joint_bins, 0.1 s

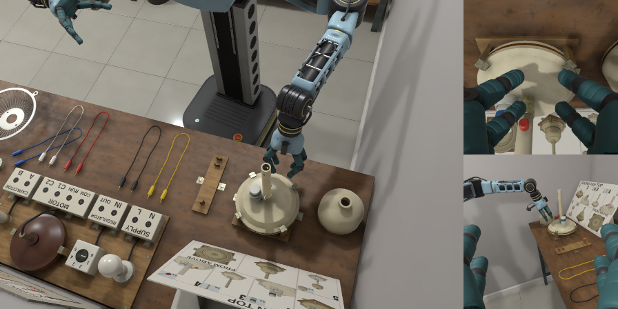R joints 16 37 7 124 118 -74 57, 400 -123 1158, 10 99 -7, 99 -11 -13, 112, tips 19 -66 131, 19 66 131, -19 66 131, -19 -66 131. L joints 50 89 -56 97 82 -65 -72, 482 513 925, 34 6 -94, -16 99 0, 31, tips 19 24 131, 19 -24 131, -19 -23 131, -19 23 131. Torso joints 683. Base. Camera 883 670 1852, -36 -29 -89, -47 88 -10

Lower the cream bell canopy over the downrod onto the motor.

128 128 128 128 128 128 128 255 128 128 128 128 128 128 128 128 128 128 128 128 127 142 123 134 132 142 130 101 128 128 128 128 128 128 128 128 128 128 128 128 128 128 128 128
